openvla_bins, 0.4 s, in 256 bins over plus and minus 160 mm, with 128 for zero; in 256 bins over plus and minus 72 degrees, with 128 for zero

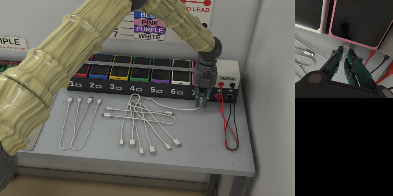R 208 9 1444, -4 79 61, 100 8 -5, 15. Base. Camera 974, 3 -77 -64

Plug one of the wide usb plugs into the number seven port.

127 123 133 127 127 127 0 128 128 128
